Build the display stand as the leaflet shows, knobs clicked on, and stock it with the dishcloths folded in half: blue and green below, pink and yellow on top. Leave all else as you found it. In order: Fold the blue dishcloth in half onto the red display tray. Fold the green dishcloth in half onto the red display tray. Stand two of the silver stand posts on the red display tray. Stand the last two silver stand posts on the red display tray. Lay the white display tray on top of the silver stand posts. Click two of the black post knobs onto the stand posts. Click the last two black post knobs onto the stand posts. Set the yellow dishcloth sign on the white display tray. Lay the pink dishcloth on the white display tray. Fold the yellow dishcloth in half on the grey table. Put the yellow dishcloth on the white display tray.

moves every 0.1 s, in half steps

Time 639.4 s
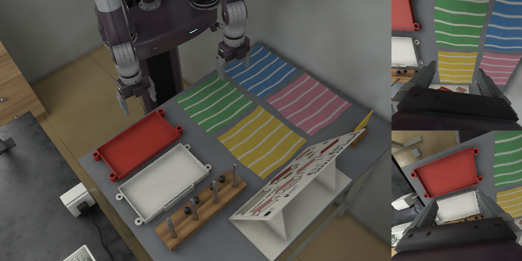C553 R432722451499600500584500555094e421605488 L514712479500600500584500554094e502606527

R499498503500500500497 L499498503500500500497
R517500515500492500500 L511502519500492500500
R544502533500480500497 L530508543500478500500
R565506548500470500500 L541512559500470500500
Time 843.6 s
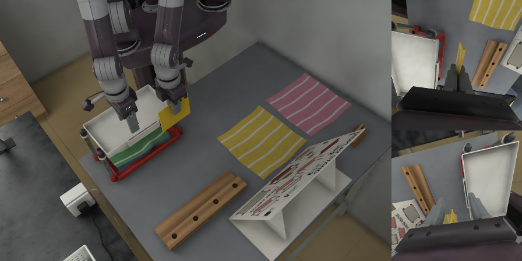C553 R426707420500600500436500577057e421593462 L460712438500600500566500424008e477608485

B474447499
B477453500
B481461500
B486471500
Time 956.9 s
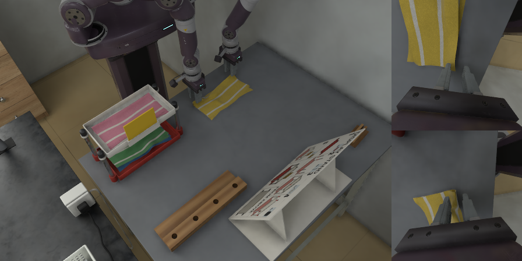C553 R475775503500600500436500577029e464647504 L515773541500600500436500577029e535649536

hold
hold
L497498502
hold
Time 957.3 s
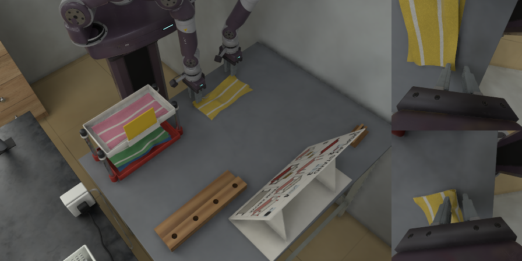C553 R476774504500600500436500577029e464647504 L515773541500600500436500577029e535649536

L498498501
hold
hold
R501502494 L503502486
R505506489 L509504474
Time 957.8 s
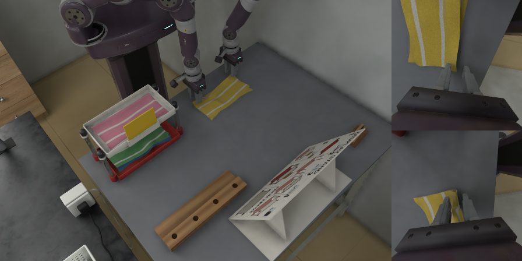C553 R476775503500600500436500577029e464647504 L516773539500600500436500577029e535649535

R503508491 L507508478
R499510496 L502510492
R498514501 L497514499
R499516503 L497516502
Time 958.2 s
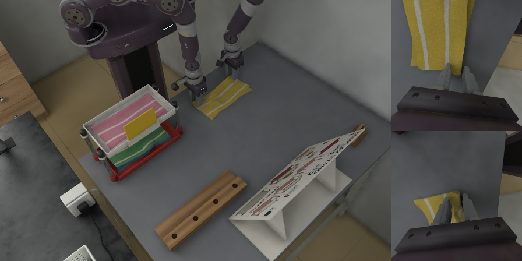C553 R476778502500600500436500577029e465650503 L517776537500600500436500577029e534651531

R498520501e511520502 L498518501
R497520499e513520501 L497518499
R497514499 L497512499
hold
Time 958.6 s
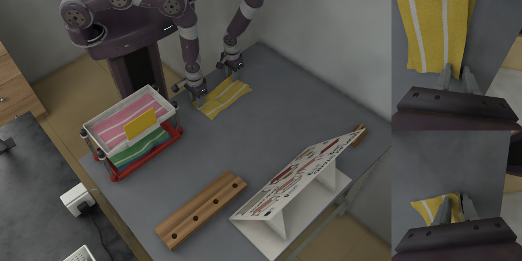C553 R477780502500600500436500577029e466653503 L517779537500600500436500576029e534655531

hold
hold
hold
R497506499500500500493 L498504501500500500494
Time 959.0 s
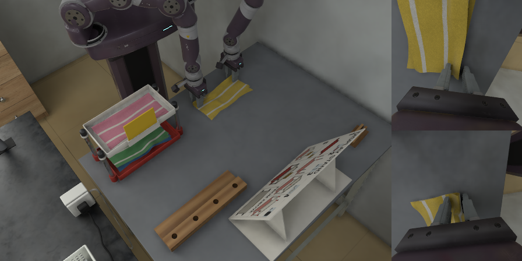C553 R477780502500600500436500577029e466653503 L517779537500600499436501577029e535655532

R497504499500500500486 L498504501500500500486
L497504499
hold
hold
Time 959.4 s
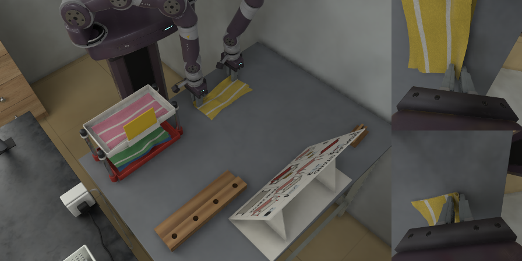C553 R477780502501600500436500577016e466653502 L517779537501600499436501576015e534655532

R494504502498500501492 L494504502501500502492
hold
R492504503499500503495 L495504503
hold
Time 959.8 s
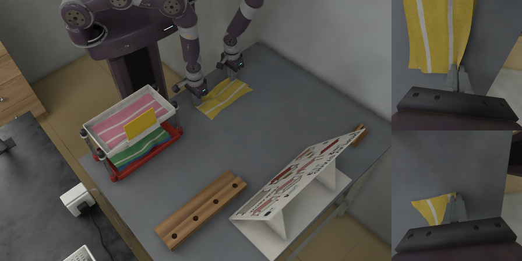C553 R477780502500600500436500577003e466653503 L517779537501600499436501577006e535655532

R494504502500500500500
hold
hold
hold
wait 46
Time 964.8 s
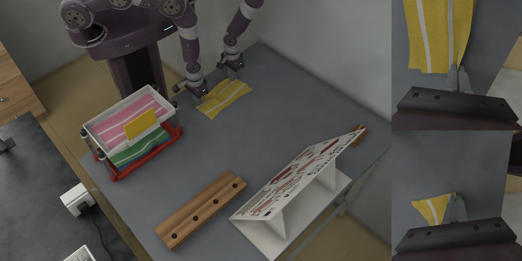C553 R477780502500600500435500576003e466653503 L517779537501600499436501577006e535655532

R499468496 L502468496
R506432491 L511432488
R510412486 L515412483501500502495
R509412484 L512410482
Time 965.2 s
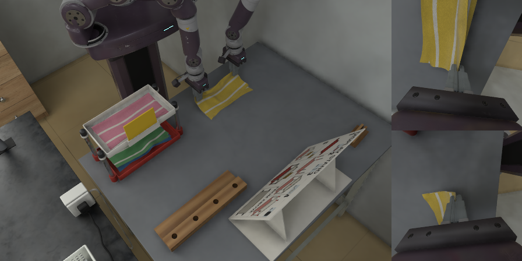C553 R479769500500600500435500576003e465642501 L519767535500600500436500577003e533642530

R507412485 L513410484
R507414485 L511412485
R505414487 L510414486
R505412487 L507414485
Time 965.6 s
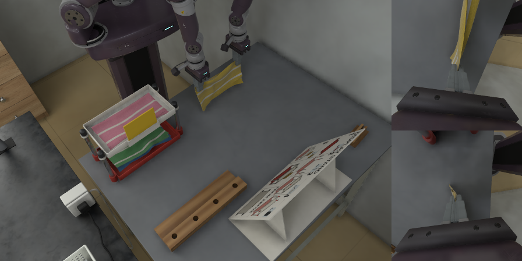C553 R481751497501600500435500576003e460626499 L522749531500600500436500577003e527622530

R501408487 L504410485
R497404485e476458497 L499404484500500500500e450406508
R490398482 L492398481
R484394480 L487396477
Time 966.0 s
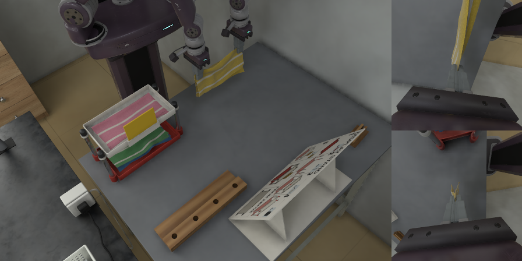C553 R481731493500600500435500576003e452609497 L522729528501600500436501577003e516603531

R477396477 L480396478
R473400475501500502500 L475398474
R469408473 L470408470
R467420470 L467422470
